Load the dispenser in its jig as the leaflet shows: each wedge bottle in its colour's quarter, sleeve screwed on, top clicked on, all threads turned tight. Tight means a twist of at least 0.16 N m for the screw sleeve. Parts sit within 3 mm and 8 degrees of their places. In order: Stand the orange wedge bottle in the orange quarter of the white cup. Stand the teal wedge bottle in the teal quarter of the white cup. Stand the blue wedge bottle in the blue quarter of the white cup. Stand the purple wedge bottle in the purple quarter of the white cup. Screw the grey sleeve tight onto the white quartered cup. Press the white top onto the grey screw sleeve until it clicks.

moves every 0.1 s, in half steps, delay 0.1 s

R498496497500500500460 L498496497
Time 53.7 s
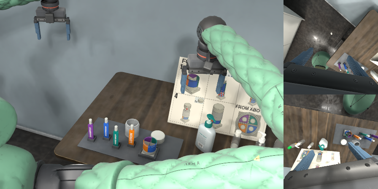C535 R555643467500600500400500493110e580596342 L413642554500600500600500507110e308608485

R493502500500504500460
R483510503500510500460
R466524509500520500500
R446540515502530499500 L497498499
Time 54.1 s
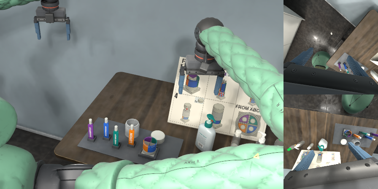C535 R553645467500600499400500499110e580595343 L413642553500600500600500507110e308608485

R430556520502540499500
R419566524500548500460e486456564
R413570525501552502460e482452576
R411572526501554502472e479450587
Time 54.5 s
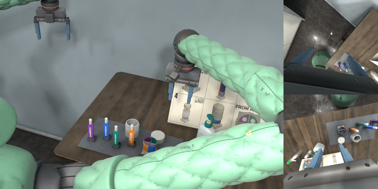C535 R537658473501600499405501531043e577587352 L413642554500600500600500507110e308608485

R413570525501552502500
R411572526503554501500
R413570525503552501500e474464610
R413572525501552502500e495496621
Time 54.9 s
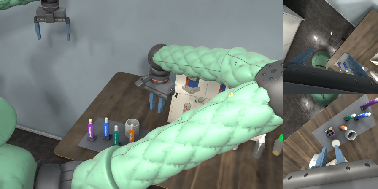C535 R519675479501600500425501566025e570575369 L413642554500600500600500507110e308608485

R423564522501546502500e516528614
R437552518501540502500e505518599
R456532512501528502500e487496573
R471518506503516501500
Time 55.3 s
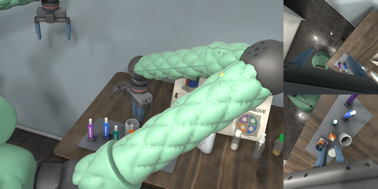C535 R504688484500600499450501587025e569575391 L413642554500600500600500507110e308607485

R485510502503508501500
R493508500
R499506498500500500500
R500502500
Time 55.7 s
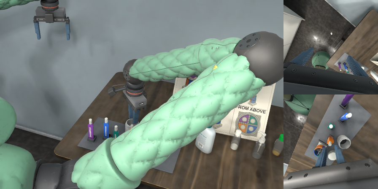C535 R501692485500600500455500589025e567573396 L412642554500600500600500507110e308607485

hold
R499498498
hold
R498496497
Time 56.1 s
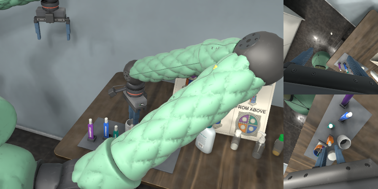C535 R501692485500600500455500589025e567573397 L413642554500600500600500507110e308607485

hold
hold
hold
R498494497
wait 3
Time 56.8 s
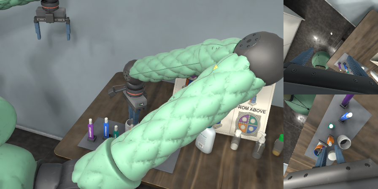C535 R501692485500600500455500589025e567573397 L413642554500600500600500507110e308607485

R497514495
R497532495
R500536496
R500528496
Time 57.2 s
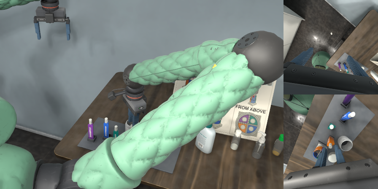C535 R500695484500600500455500589025e567574399 L412642554500600500600500507110e308607485

R498514497
hold
R498496497
R498496497500500500475
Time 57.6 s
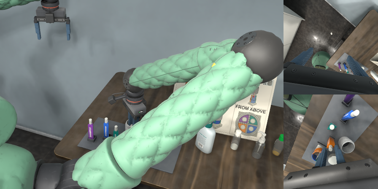C535 R501700484500600500455500589025e567575402 L413642554500600500600500507110e308607485

hold
hold
hold
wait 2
R499480498
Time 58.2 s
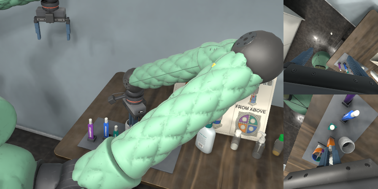C535 R500700484500600500455500589010e567575402 L413642554500600500600500507110e308607485

R499460498
R500430496500490500500
R501410495500474500500
R507430491500448500500
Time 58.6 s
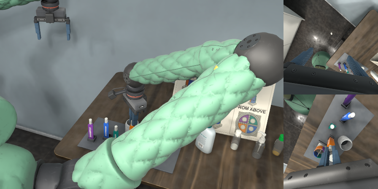C535 R501694484500600500454500589010e568574396 L413642554500600500600500507110e308607485

R512462488500424500500e546556487
R514486487500414500500
R512494488499412498500
R511498487499410498500
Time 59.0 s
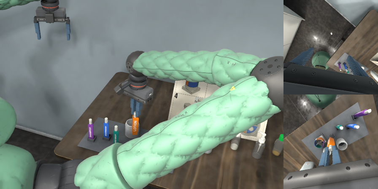C535 R503682482500600500415500553010e578585388 L413642554500600500600500507110e308608485

R511498487500410500500
R510496485500410500500
R513496486502410499500e534570503
R513498486502410499500
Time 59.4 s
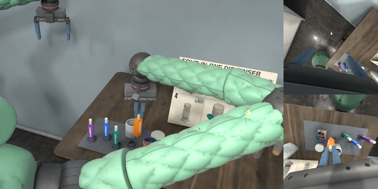C535 R506682479500600500401500487010e588602387 L413642554500600500600500507110e308607485

R513498486499410498500
R511498487499412498500
R511496487500412500500
R513496486500412500500
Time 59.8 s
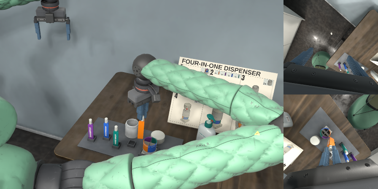C535 R509682477500600500432500427010e595619385 L413642554500600500600500507110e308608485

R513496486500412500500
R511498484499412498500
R511498484501414497500e510548501
R511496487502422499500e506530494
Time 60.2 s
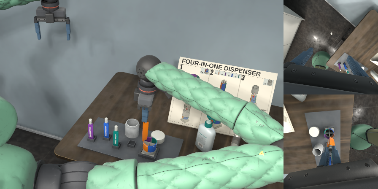C535 R511682475499600500484500401010e600635385 L413642554500600500600500507110e308608485

R509496488500432500500e502518496
R507498491500452500500
R502498496500474500500
R501496497
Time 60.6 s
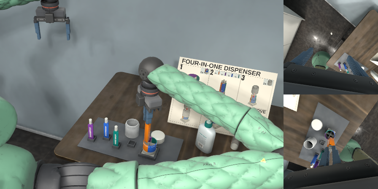C535 R514682472500600500542500409010e600637382 L412642554500600500600500507110e308608485

hold
hold
hold
R498506497
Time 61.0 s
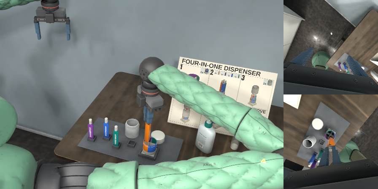C535 R514682472500600500546500411010e601637382 L413642554500600500600500507110e308608485

R500518496
R500526496
R499530498
R499540498
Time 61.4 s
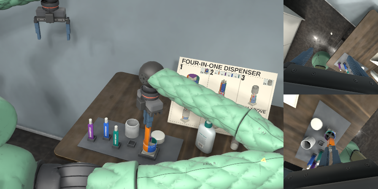C535 R514686472500600500545500411010e600636381 L413642554500600500600500507110e308608485

R498546497
R498536497
R499522498
R501510497
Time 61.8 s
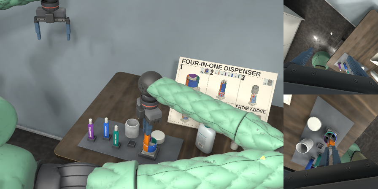C535 R514696472500600500545500411010e600636381 L413642554500600500600500507110e308608485

R499502498502500499515
hold
R499502498500500500500
hold
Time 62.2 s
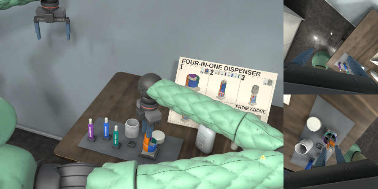C535 R514697472500600500545500411025e600636381 L413642554500600500600500507110e308608485

hold
R498494497
hold
hold
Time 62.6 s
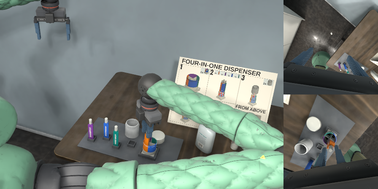C535 R514697472500600500545500411025e600636380 L413642554500600500600500507110e308608485

hold
R499484498
R499464498
R499438498
R496420498
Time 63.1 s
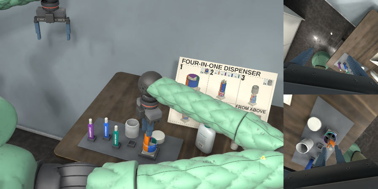C535 R514694472500600500545500411025e600636380 L413642554500600500600500507110e308608485

R490442499
R485480502
R481498504e506552545
R481498504e501534541
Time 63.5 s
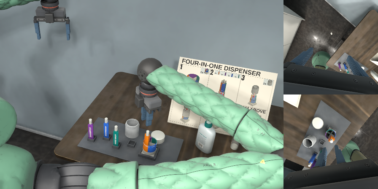C535 R512683473500600500546500411025e601642385 L412642554500600500600500507110e308608485

R482496501e499514531
R481496499e496478516
R481496499e491446508
R480496502e487438510
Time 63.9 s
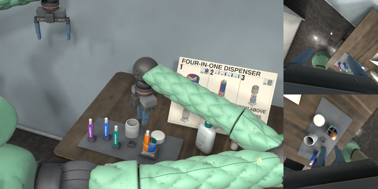C535 R508683474500600500545500411025e601643390 L413642554500600500600500507110e308608485

R479498503e484432512
R466510509e473402521
R451518512e461386537
R444524514
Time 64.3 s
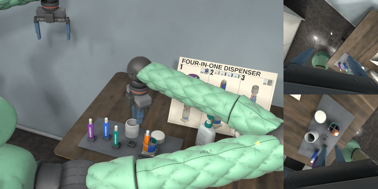C535 R504683475500600500545500411025e597627392 L413642554500600500600500507110e308607485

R440526516
R437526516
R444524514
R463514508
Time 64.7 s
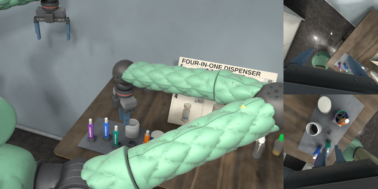C535 R492690479501600500545499411025e587606405 L412642554500600500600500507110e308607485

R480506502
hold
R499496498
hold
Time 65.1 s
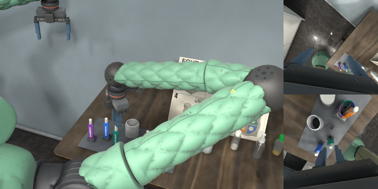C535 R485693481500600500545500411025e583601411 L413642554500600500600500507110e308607485

hold
R500512500500502500500
R500528500
R499532498
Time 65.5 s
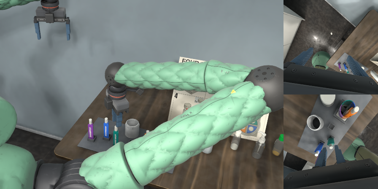C535 R485694481500600500545500411025e583601411 L412642554500600500600500507110e308607485

R499524498
R500512496
R498502497
hold
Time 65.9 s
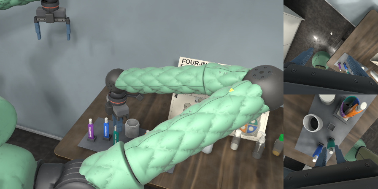C535 R485700481500600500545500411025e583602413 L413642554500600500600500507110e308607485

R499496498500500500474
hold
hold
hold
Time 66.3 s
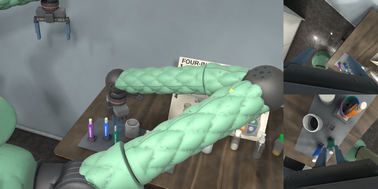C535 R485700481500600500545500411020e583602413 L413642554500600500600500507110e308607485

hold
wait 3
R499478498
R499456498
R502422496
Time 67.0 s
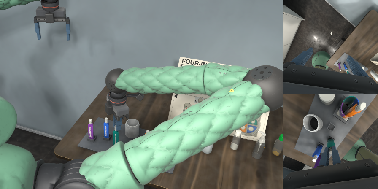C535 R485699481500600500545500411010e583602413 L413642554500600500600500507110e308607485

R511394496
R542390492
R569404487
R582434487
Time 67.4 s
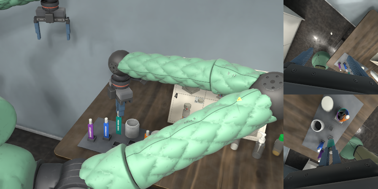C535 R490679481500600500545500411010e586603401 L412642554500600500600500507110e308607485

R587458486
R581472488
R566480489e530598487
R552486490
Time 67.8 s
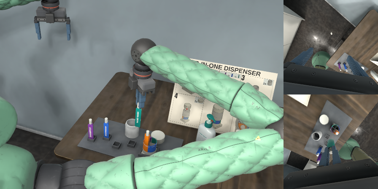C535 R508668478499600500545501411010e597625389 L413642554500600500600500507110e308608485

R545490490
R543494491
R533502492
R522512494e499618542 Le513506506
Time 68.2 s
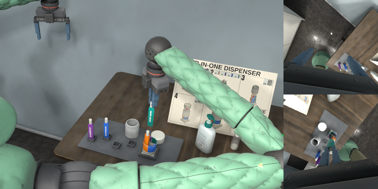C535 R519665477499600500545501411010e602651391 L412642554500600500600500507110e308607485

R513512495
hold
hold
hold
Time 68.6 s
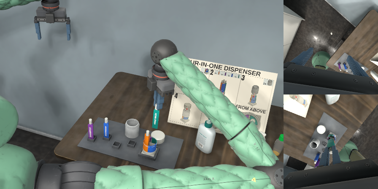C535 R522668476500600500545500411010e601669397 L413642554500600500600500507110e308607484

hold
hold
R501500497
Re500490496
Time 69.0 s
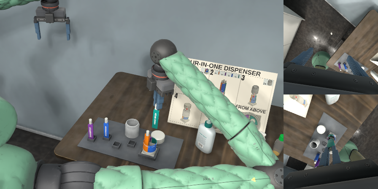C535 R522667476500600500545500411010e601669397 L412642554500600500600500507110e308607484

R498498497
hold
hold
hold
